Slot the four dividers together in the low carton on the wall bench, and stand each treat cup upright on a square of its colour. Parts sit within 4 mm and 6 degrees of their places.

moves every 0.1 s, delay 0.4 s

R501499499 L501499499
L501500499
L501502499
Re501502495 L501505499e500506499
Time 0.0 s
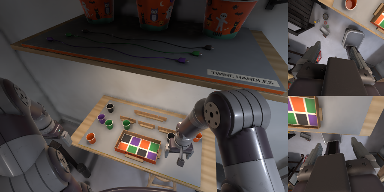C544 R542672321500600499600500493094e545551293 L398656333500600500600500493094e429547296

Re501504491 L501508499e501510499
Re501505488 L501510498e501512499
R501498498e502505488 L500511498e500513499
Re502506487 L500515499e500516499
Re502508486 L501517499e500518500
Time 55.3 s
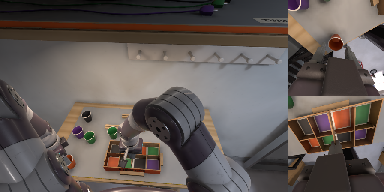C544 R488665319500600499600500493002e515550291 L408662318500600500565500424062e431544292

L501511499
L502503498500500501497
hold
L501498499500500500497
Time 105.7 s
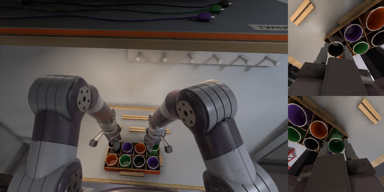C544 R513667331497600503575501566047e530550297 L463666336499600500565501424046e460548302

R500500499
hold
R501500499500500500515 L501500499500500500516
hold
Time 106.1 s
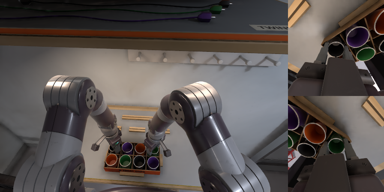C544 R513674331497600503575500566048e528554301 L463673336499600501565501424046e460552307

R500500500
hold
hold
R500500499
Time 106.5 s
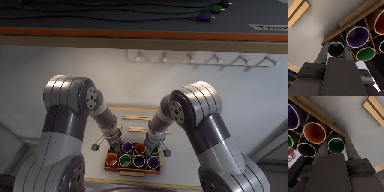C544 R514675331497600503575500566063e528554301 L463673336499600501565501424060e460552307

R501498499 L500498499
R502491498 L500492499
R506483497 L497485499
R524479492499500500500 L484482500
R544481486499500499500 L468482501
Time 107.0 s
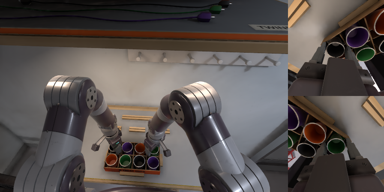C544 R513675331497600503575500566062e528554301 L463673336499600501565501424062e460552307

R556485483499501498500 L455486502499500500500
R561489482499501498500 L447489504
R561491482498501498500e531488489 L443491504500500500500
R557492482498500497500 L443491504
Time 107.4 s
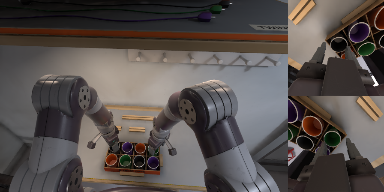C544 R520668329497600503575501566062e532550297 L458667336499600501565501424062e458549304

R543494486499500497500 L445491503500501501500
R528497490 L450493502
R514498494 L462494502
L476496501500500501500
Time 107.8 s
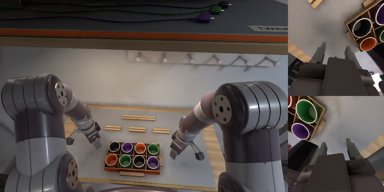C544 R545664322498600501576501565062e546544291 L435664338501600500565500424062e446548302

L489498500
L497499500
hold
hold
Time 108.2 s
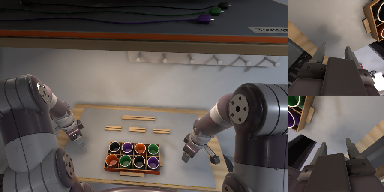C544 R555663318499600501576500566062e552542288 L417661339501600500565500424062e437549301

R501499499 L500499499
hold
hold
hold
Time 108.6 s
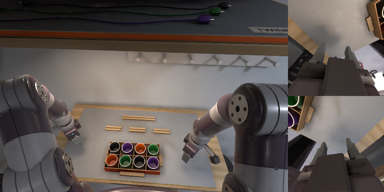C544 R555663318500600500575500566062e552542288 L415661340500600500565500424062e435549301

hold
hold
hold
hold
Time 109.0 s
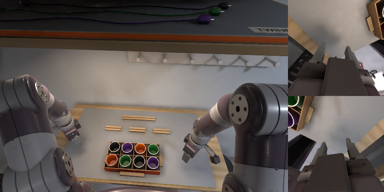C544 R555663318500600500576500566062e552542287 L415661340500600500565500424062e435549301

hold
hold
hold
hold
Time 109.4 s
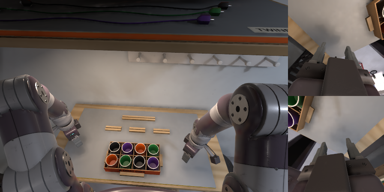C544 R555663318500600500576500566062e552542287 L415661340500600500565500424062e435549301

done
